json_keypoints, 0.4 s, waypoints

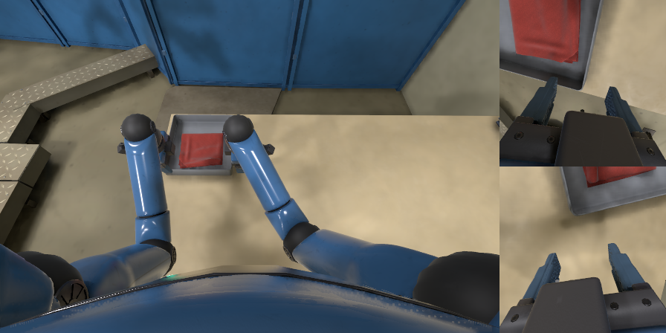R 511 29 944, 21 0 -98, 98 -1 21, 72. L 509 276 948, 21 0 -98, -98 1 -21, 72. Base. Head 0 60. Camera 97 0 1614, 50 0 -87, 0 -100 0
{"right": {"points": [484.9, 29.4, 1061.0, 465.8, 29.7, 933.9, 555.5, 28.8, 953.6]}, "left": {"points": [484.0, 276.4, 1064.8, 464.4, 277.0, 937.9, 554.2, 275.7, 957.2]}, "base": [0.0, 0.0, 0.000], "head": [0.000, 1.049]}

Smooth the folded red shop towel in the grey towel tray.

{"right": {"points": [439.9, -38.0, 1073.4, 419.9, -38.5, 945.2, 516.0, -39.2, 968.3]}, "left": {"points": [440.3, 270.4, 1075.1, 420.7, 271.2, 946.8, 516.7, 269.8, 970.2]}, "head": [-0.002, 1.049]}
